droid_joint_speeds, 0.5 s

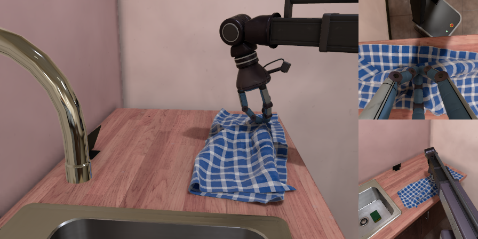R joints 78 98 98 -10 -108 -88, 124 -559 90, -22 26 -94, 97 17 -18, 1, tips 0 -5 147, 6 4 148, -11 7 148. Torso joints 751. Camera 896 -37 369, -63 -71 -30, -75 66 -1

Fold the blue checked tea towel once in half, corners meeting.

[0.00, -0.002, -0.002, -0.05, -0.08, 0.02, 1.00, 0.000, 0.000, 0.000, 0.000, 0.000, 0.000, 0.000, 0.000, 0.000, -0.002]
